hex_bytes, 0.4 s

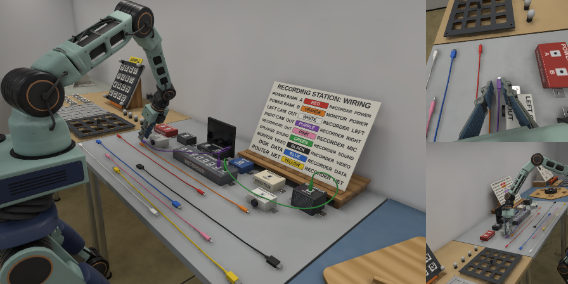R -302 492 1296, -43 84 34, 61 -1 79, 22. Base. Camera 533, 1 37 93, 100 -3 0

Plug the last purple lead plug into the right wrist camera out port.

7B480689F800800800D73800800800
